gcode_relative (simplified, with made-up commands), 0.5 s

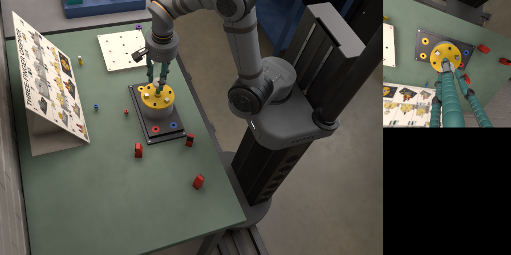R 391 -162 176, 0 0 -100, -86 52 0, 40. Base. Camera 679 626 1138, -28 -49 -82, -93 33 12

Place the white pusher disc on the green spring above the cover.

G91 G1 X0.0 Y0.0 Z-10.0 A0.0 B0.0 C0.0 S30.5
